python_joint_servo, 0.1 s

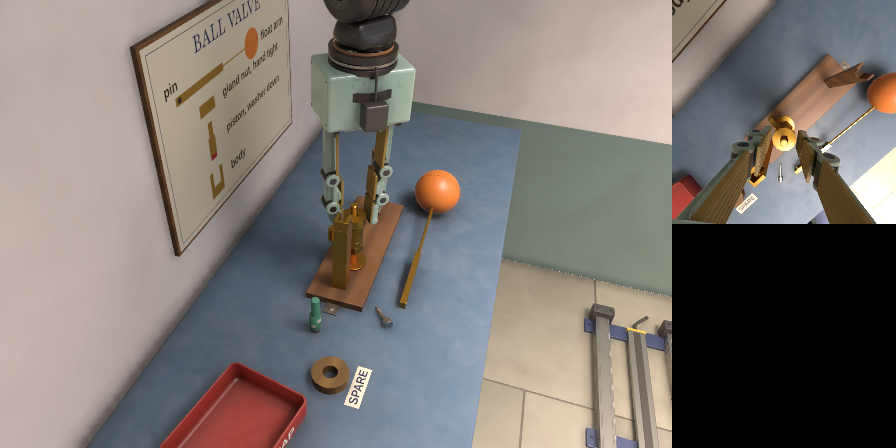R joints 33 50 84 0 46 19, 782 -486 123, 0 0 -100, -80 -61 -1, 44. Torso joints 163. Camera 596 175 645, 24 -74 -63, -95 -32 2
arm.servo_j([0.576, 0.870, 1.469, 0.008, 0.802, 0.339])
arm.gripper.move(0.044)
torso.move(0.163)

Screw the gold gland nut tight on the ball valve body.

arm.servo_j([0.576, 0.871, 1.468, 0.007, 0.804, 0.051])
arm.gripper.move(0.028)
